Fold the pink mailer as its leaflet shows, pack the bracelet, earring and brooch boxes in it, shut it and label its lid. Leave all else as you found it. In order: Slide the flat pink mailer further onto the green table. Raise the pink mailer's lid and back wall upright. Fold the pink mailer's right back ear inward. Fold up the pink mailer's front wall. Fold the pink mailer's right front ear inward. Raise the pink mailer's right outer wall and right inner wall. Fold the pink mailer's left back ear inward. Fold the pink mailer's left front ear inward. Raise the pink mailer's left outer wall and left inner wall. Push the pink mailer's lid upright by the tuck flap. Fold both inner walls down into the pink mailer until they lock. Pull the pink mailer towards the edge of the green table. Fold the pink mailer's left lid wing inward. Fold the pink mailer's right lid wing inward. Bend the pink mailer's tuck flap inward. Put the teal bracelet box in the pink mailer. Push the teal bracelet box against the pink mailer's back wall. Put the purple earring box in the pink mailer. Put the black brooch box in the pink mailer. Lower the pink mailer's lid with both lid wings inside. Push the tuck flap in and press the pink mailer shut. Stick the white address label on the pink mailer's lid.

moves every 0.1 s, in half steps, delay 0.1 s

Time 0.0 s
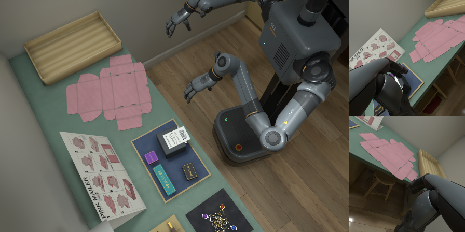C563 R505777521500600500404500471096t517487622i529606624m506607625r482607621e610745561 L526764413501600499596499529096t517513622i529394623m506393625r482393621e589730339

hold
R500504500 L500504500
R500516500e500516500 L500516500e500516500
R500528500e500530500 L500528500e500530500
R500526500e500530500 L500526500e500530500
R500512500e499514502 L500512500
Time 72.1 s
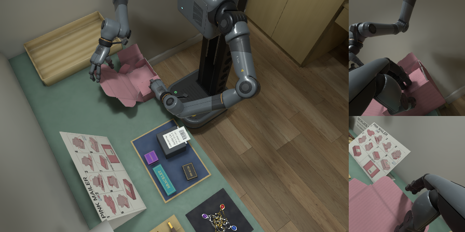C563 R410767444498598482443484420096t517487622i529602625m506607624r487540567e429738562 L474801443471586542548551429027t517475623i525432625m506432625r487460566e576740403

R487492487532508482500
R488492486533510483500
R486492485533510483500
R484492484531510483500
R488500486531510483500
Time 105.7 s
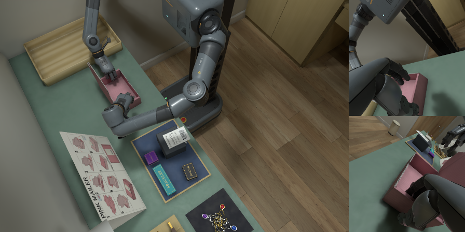C563 R408810471498600499556500417026t516526623i525568625m506568625r487540567e406716562 L440781401490597521468517407054t517488624i527419624m506418624r487460567e514724388

L467508481508534502500
L463508497506530501500
L461504523504516500500
L461502547
L477502551
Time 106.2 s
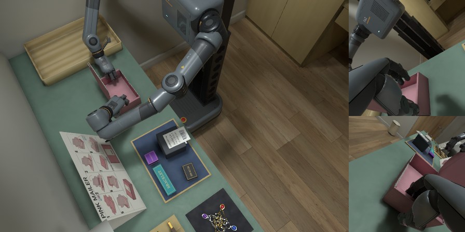C563 R408810471498600499556500417026t516526623i525568625m506568625r487540567e406716562 L431781404494595529450522416054t517488624i527419624m506418624r487460567e496726398

Rr500500503 L496502546
L505502531503490502500
L504502516509478505500
L500502507510468506500
L498502503512466507500t500499500r500499501
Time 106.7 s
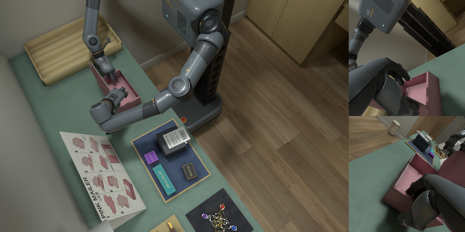C563 R408810470498600499556500417026t516526623i525568625m506568625r487540566e406716562 L431781412486594531462524411055t517490624i527419624m506418624r487460566e506728392

L498500503514466508500
L495500504514466508500t500498500
L495500504514466508500
L495500504514466508500
L496500502514466508500t500497500
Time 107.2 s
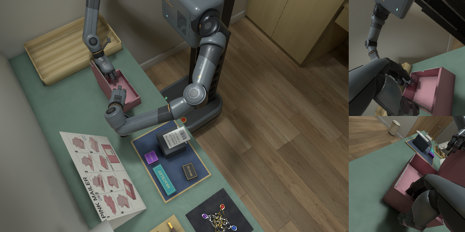C563 R408810470498600499556500417026t516526623i525568625m506568625r487540566e406716562 L430780413468588535490534406056t516490624i527419624m506418624r487459567e522733388

L496500502514466508500r500501500
L496500502512466507500t501496500
L496500502512466507500
L495500501513466510500
L495498504513466510500
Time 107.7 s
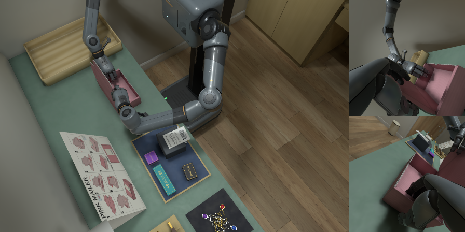C563 R408810470498600499556500417026t516526623i525568625m506568625r487540566e406716562 L429780414450581531517544412055t516489623i527419624m506418624r487460567e537737387

L495500504514466508500t502496500
L496500502514466508500
L496500502514464508500m500501500
L495500501511464509500
L495500501511466509500
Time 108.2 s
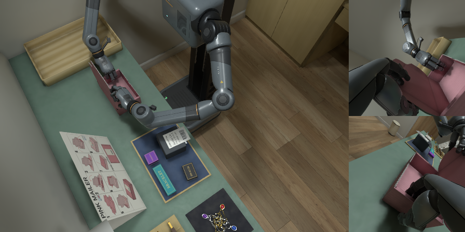C563 R408810470498600499556500417026t516526623i525568625m506568625r487540566e406716562 L428779414435573521540556428053t516488623i527419624m506418625r487460567e551743390

Rr500501504 L496500502513466510500t503497500
L497500505514466508500
L498500508514464508500t503498500
L497498512513464510500
L497500517511466509500t503499500
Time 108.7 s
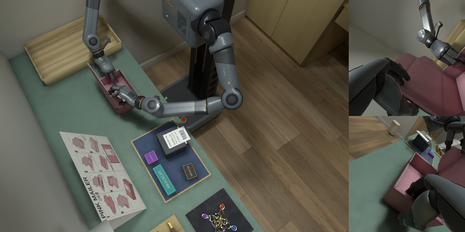C563 R408810471498600499556500417026t516526623i525568625m506568625r487540566e406716562 L428778415425566506555568451052t517487623i527419624m506419624r487460567e562755400

L493500531512468507500
L486500543510472506500m500499500
L476500544507484504500
L469500540t502499501m500498501
L477502524500500500500
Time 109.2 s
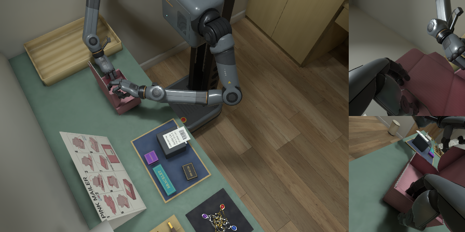C563 R408810471498600499556500417026t516526623i525568625m506568625r487540566e407716562 L424777424422562496560573468053t517488624i527419624m506419624r487460567e562767412

hold
Lm500499500
L499502497t501498500
L512502472498506499500m500500499
L530502446495512497500t501498499
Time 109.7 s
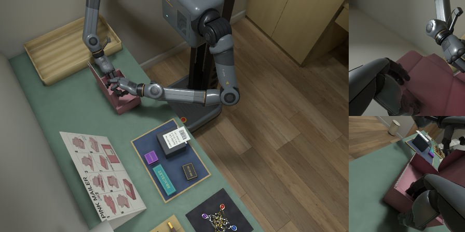C563 R408810471498600499556500417026t516526623i525568625m506568625r487540567e407716562 L425777423422563496560572466054t518489624i527418624m506417625r487460567e563766411

L545490436497512498500m500501500
L548478442499508497500t500499499
L529484466t499501500
Rr500500503
hold
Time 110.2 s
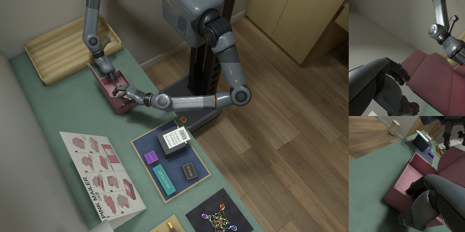C563 R408810471498600499556500417026t516526623i525568625m506568625r487540567e406716562 L434774412423564500559571461053t518488623i527418624m506418625r487460567e571756405

Lt499501500
hold
hold
R498502499500500500500
hold
hold
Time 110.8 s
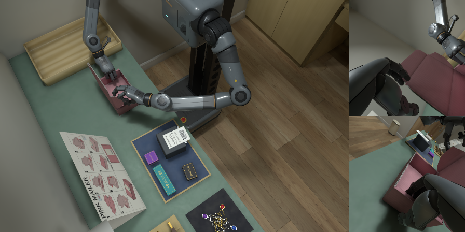C563 R408809470497600498556500417026t516526623i525568625m506568625r487540568e407716562 L433774412423564500559571461054t517488623i527418624m506418625r487460567e571756405

hold
R500500500500500500500r500500501
hold
Rr500500499
hold
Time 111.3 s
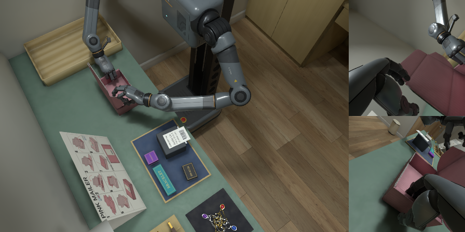C563 R408809470497600498556500417026t516526623i525568625m506568625r487540568e407715562 L433774412423564500559571461054t517488623i527418624m506418625r487460567e571756405

hold
Rt500494500i501505500m500506500r500500499 L519492523504494486500
Rt500488500i501511500m500511500 L534488545506490471500
Rt500487500i501513500m500513500 L527502557506490466500
L508522558504494465500
Rm500504500 L486548555504498465500
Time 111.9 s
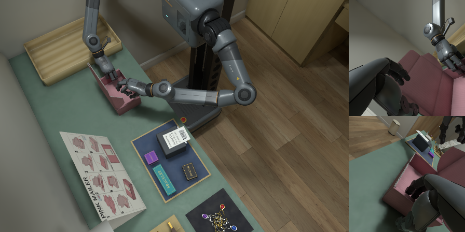C563 R408809470497600498556500417051t516513624i527581625m506581625r487540567e407715562 L439775423440580498576556468054t517488623i527418624m506418625r487460567e570737393

Ri500501500 L471566550504502465500
L462576552502504464500
L463578555501504463500
R502492497503498495500 L473572542501508463500
R506478494 L484566523498510464500
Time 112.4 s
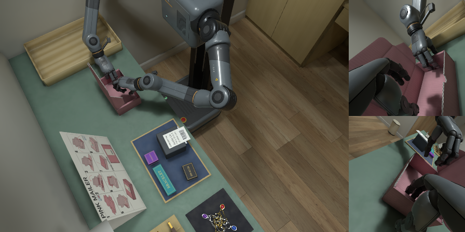C563 R408809470499600499556500417054t516512623i527582625m506582625r487540567e406715562 L431796437471596501590528466054t517489623i527418624m506418625r487460567e541730385

R505448496502498497500 L494562506498510464500
R503418502500496500500 L500558496497512466500
R497410517498486503500 L501556494497510473500
R493418535497472505500 L502556497498506480500
R491426543496464507500 L501550498
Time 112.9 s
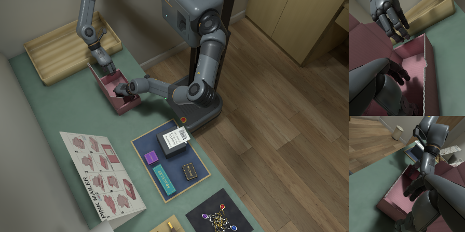C563 R408789473497600498566501425054t516512623i527582625m506582625r487540567e408705567 L432813436499600500590501457054t517488623i527418624m506418625r487460567e521721385

R488430544496464507500 L500540500499500497500
R484446535494464503500 L500524500
R477466519494462499500 L504522498
R467490504494462494500 Lt500498500
R461504491493464491500
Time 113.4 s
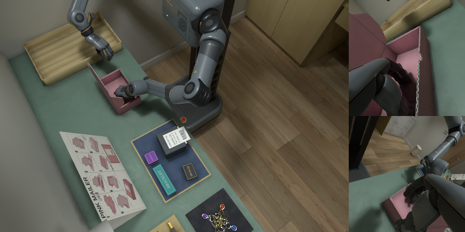C563 R403776481497599490588498452054t516512623i527582625m506582625r487540567e409702570 L431816437500600499590500457055t516490623i527419624m506419624r487460567e519723386

R459510487493464491500 Lt501497501
R458512489493464491500 Lt501496501i500499501m500499501
R458512489493464491500
R456512488493464491500 Lt501496501
R456512488493464491500 Lm500499500
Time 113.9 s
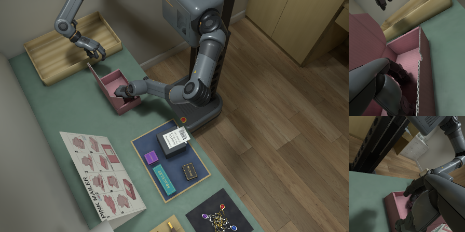C563 R392779478510598484598487486054t516512623i527582625m506582625r487540567e405710555 L432816437500600499590500457055t516490624i527419625m506418625r487460567e519722386

R456514488493464491500 Lt501496500i500498500
R453514489493464491500 Lt501496500m500499500
R453512489495466492500 Lt501495500
R471508490498480496500 L504522498
R487504495500494500500
